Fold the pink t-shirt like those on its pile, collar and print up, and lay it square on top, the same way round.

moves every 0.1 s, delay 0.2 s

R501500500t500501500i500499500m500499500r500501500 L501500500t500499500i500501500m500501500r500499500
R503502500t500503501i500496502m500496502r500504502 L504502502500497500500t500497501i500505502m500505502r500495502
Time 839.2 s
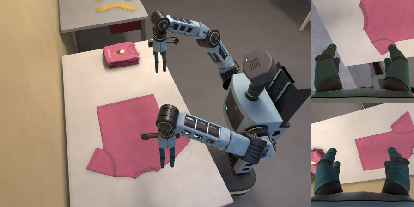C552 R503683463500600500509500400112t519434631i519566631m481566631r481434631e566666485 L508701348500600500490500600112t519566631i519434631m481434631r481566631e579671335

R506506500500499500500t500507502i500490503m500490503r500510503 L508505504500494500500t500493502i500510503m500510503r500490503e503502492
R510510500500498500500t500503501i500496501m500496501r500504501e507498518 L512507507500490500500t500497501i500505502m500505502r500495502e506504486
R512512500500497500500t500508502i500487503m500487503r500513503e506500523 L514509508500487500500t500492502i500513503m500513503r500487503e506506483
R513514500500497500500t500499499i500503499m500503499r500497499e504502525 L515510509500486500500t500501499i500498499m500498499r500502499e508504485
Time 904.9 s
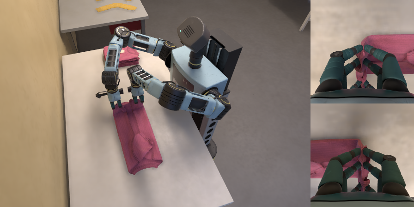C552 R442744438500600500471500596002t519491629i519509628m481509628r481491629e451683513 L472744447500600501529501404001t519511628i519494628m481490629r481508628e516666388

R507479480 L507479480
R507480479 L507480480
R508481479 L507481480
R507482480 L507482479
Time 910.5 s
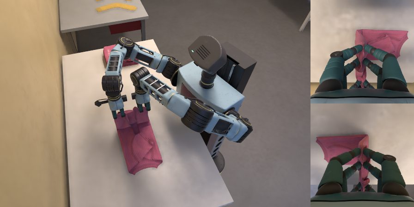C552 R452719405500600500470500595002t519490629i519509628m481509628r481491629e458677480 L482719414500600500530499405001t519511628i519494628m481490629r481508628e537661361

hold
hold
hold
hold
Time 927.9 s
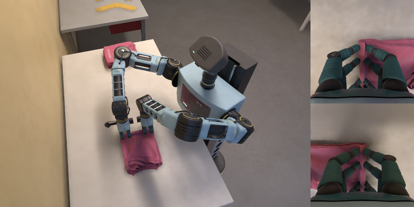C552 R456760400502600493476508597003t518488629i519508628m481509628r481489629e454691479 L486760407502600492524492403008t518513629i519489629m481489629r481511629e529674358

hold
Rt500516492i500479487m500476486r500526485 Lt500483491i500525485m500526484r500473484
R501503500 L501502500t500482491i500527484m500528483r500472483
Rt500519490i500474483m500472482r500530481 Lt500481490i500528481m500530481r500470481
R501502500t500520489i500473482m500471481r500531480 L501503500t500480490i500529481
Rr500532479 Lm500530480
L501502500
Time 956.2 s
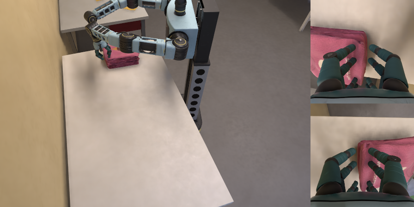C552 R402742574515599504594485530027t519478631i519521631m481522631r481478631e460676610 L411742545515599505406516470029t519523631i519477631m481478631r481523631e462679494

R497499498499500503500m500502500 L497499498499500503500m500498500
R497499498499500504500t500498500i500503500m500502500r500498500 L497498498499500503500t500502500i500498500m500497500r500503500
R495499498499500504500 L495498497499500503500
R494498498499500504500t500498500i500502500m500502500r500498500 L494498497499500504500t500502500i500498500m500498500r500502500
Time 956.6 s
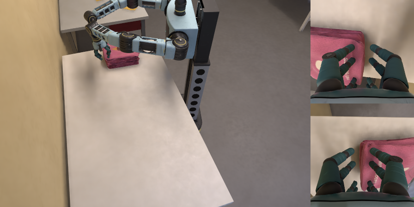C552 R400742574512599503595488530034t518475631i519525631m481525631r481475631e460676610 L409742544512599503405512470034t519525631i519475631m481475631r481525631e462678494

R493498497499500504500 L493499497498500505500i500498500
R492498497499500505500t500498500i500502500m500502500r500498500 L493499497498500505500t500502500i500498500m500498500r500502500
R492498497499500505500 L493498496499500505500
R492498497498500505500t500498500i500502500m500502500r500498500 L493498496499500504500t500502500i500498500m500498500r500502500
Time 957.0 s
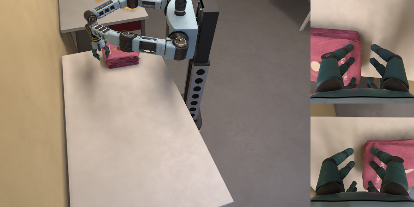C552 R398741573508600502595492530038t518473631i519527631m481527631r481473631e460675610 L407741544508600502405508470037t519527631i519473631m481473631r481527631e462678494

R494498497498500504500m500502500 L493498496499500504500
R495498497499500503500t500498500i500502500m500503500r500497500 L495498498499500503500t500502500i500498500m500498500r500502500
R497497498i500502500m500502500 L497497498r500502500
R499496499500500502500t500498500i500503500m500502500r500497500 L499496499500500502500t500502500i500498500m500497500r500503500
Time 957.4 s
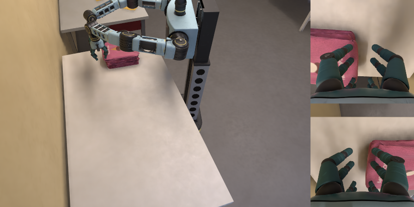C552 R394741572502600500595498530042t518471631i519529631m481529631r481471631e460675609 L403741542502600500405502470042t519529631i519471631m481471631r481529631e462677495

R501494500t500498500 L500494499t500502500i500498500
R501491500t500497500i500503500m500502500r500497500 L501492499t500503500i500497500m500497500r500503500
R502488500m500502500 L502488499
R502486500t500497500i500503500m500503500r500497500 L502486499t500503500i500497500m500497500r500503500
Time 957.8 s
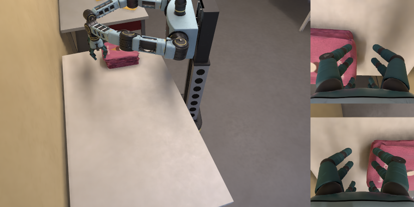C552 R393740572500600500595500530046t518469631i519531631m481531631r481469631e460675609 L402739542500600500405500470046t519531631i519469631m481469631r481531631e462677495

R502483500 L502483499m500498500r500502500
R502481500t500498500i500503500m500503500r500497500 L502481499t500502500i500497500m500497500r500503500
R501478500 L502478499
R501477499t500497500i500503500m500503500r500497500 L502477499t500503500i500497500m500497500r500503500
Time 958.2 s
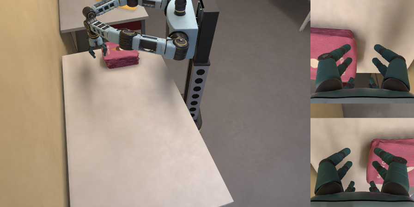C552 R393735572500600500595500530052t518466631i519534631m481534631r481466631e460673610 L402735542500600500405500470052t519534631i519466631m481466631r481534631e462674494

R502476499 L502476499t500502500
R502476499 L502476499
R502483500 L502483500
R502491500
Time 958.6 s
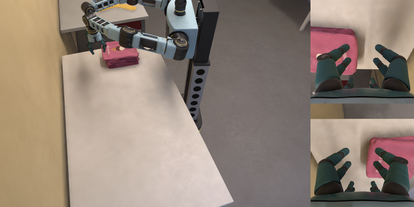C552 R393727572500600500595500530057t518463631i519537631m481536631r481463631e460670609 L402727542500600500405500470057t519537631i519464631m481464631r481536631e463671495

hold
hold
hold
hold
hold
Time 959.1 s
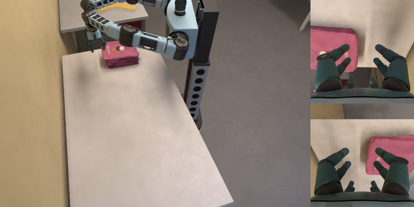C552 R393724572500600500595500530058t518463631i519537631m481537631r481463631e461668609 L402724542500600500405500470057t519537631i519463631m481463631r481537631e463669496

hold
R503500501
hold
L503499499
hold
R501499499
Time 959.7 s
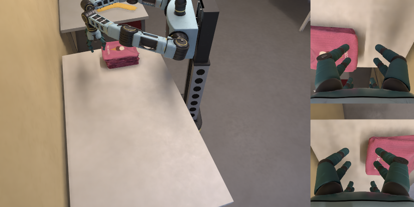C552 R393724572500600500595500530058t518463631i519537631m481537631r481463631e461668609 L402724542500600500405500470057t519537631i519463631m481463631r481537631e463669496

R502499500t500499500i500502500m500502500r500498500 L503499498t500502500i500498500m500498500r500502500
R508496503 L507497496
R515492508t500497500i500504500m500504500r500497500e505489518 L513493493t500504500i500496500m500496500r500504500
R521489511t500497500i500503500 L520489491m500497500r500503500
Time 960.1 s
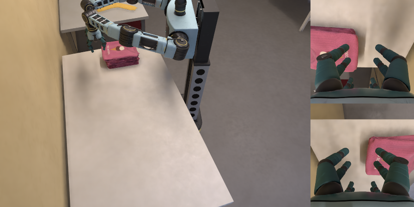C552 R393724572500600500595500530059t518462631i519538631m481537631r481462631e461668609 L403723542500600500405500470059t519538631i519463631m481463631r481537631e463669495

R524487514t500495500i500504500m500505500r500496500 L523487490t500504500i500495500m500495500r500504500
R527486515 L525486489
R528485516t500495500i500505500m500505500r500494500 L525486488t500505500i500495500m500495500r500505500
R529484517 L527485487
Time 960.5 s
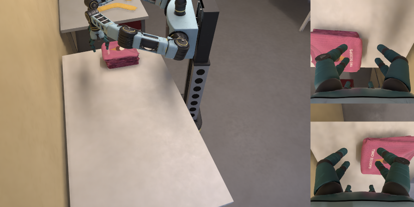C552 R400720576499600500595501530067t518458631i519541631m481542631r481459631e463663618 L409720539500600500405500470067t519542631i519458631m481459631r481541631e463665486

R530483518t500495500i500506500m500505500r500494500 L529483486t500505500i500495500m500495500r500506500e508484474
R532483519m500504500 L530482485m500496500
R534482520t500495500i500506500m500506500r500494500 L531482485t500505500i500494500m500494500r500506500
R535482521t500496500 L532482485t500504500
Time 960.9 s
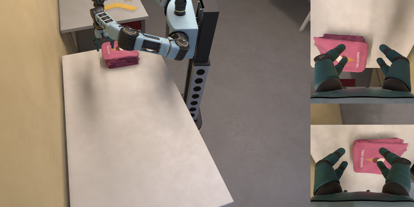C552 R410715582499600500595501530077t518453631i519546631m481546631r481453632e469659630 L418715535499600500405499470077t519547631i519454631m481454631r481546631e465660476

R535481521t500494500i500506500m500506500r500494500 L532481484t500505500i500494500m500494500r500506500
R535481521t500496500 L532481484t500504500
R535481521t500495500i500506500m500506500r500494500 L532482484t500506500i500494500m500494500r500506500
R534481521e525496523 L532482484
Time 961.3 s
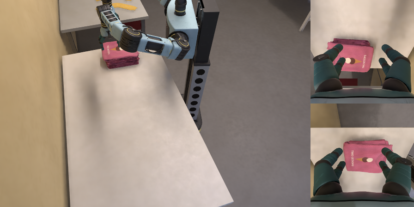C552 R422709590499600500595501530089t518447631i519552631m481552631r481448632e477657641 L429709530499600500405499470088t519552631i519448631m481448631r481552631e470655466

R534481520t500495500i500506500m500506500r500494500 L532482485t500505500i500494500m500494500r500506500
R533482520 L531482485
R532483519t500495500i500505500m500505500r500495500 L530483485t500505500i500495500m500495500r500505500
R530484518 L528483486
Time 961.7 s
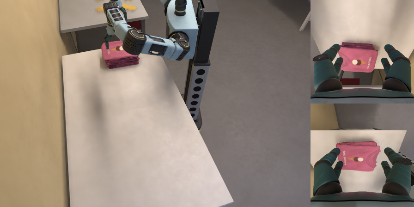C552 R432703596499600499595501530099t518442631i519557631m481557631r481442632e486655650 L438703525499600500405500470099t519558631i519443631m481443631r481557631e475651457

R529484517t500496500i500504500m500504500r500496500 L527484487t500504500i500496500m500496500r500504500
R527485516 L525485488
R526486515t500497500i500503500m500503500r500497500 L523486489t500503500i500497500m500497500r500503500
R523487514 L521488489m500498500r500502500
